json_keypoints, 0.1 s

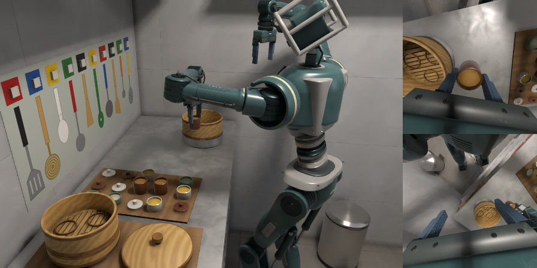R 277 -79 451, 0 0 -100, 0 100 0, 110. L 462 154 188, -1 1 -100, -19 98 1, 53. Base. Camera -454 1102 711, 62 -67 -41, -73 -68 1
{"right": {"points": [277.4, -78.7, 570.9, 277.2, -143.8, 450.9, 277.3, -13.8, 450.9]}, "left": {"points": [463.2, 152.9, 308.4, 455.3, 190.0, 188.8, 468.9, 118.0, 188.0]}, "base": [0.0, 0.0, 0.000]}

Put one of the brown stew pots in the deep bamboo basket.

{"right": {"points": [277.5, -79.0, 570.6, 277.2, -143.9, 450.6, 277.4, -13.9, 450.7]}, "left": {"points": [481.8, 96.3, 315.4, 482.2, 129.3, 195.5, 480.7, 63.9, 195.3]}, "base": [-0.1, 0.0, 0.000]}
